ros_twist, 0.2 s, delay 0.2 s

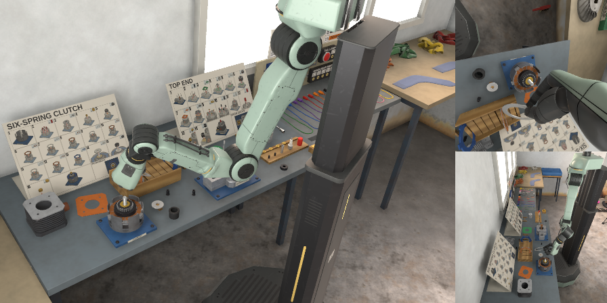R 436 305 211, 53 -66 -53, 10 67 -73, 0, tips 19 49 148, 22 64 150, 8 53 76, -14 51 68. Base. Camera -424 1201 1178, 41 -71 -58, -84 -54 8

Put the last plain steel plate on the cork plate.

twist: {linear: {x: -0.052, y: 0.138, z: -0.026}, angular: {x: -0.77, y: -0.11, z: 0.27}}
gripper: {position: 0.000}
thumb: {thumb_x: 0.000, thumb_y: 0.000, thumb_z: 0.000}
index: {index_x: 0.000, index_y: 0.000, index_z: 0.000}
middle: {middle_x: 0.000, middle_y: 0.000, middle_z: 0.000}
ring: {ring_x: 0.000, ring_y: 0.000, ring_z: 0.000}
cmd_vel: {linear: {x: 0.000, y: 0.000}, angular: {z: 0.00}}
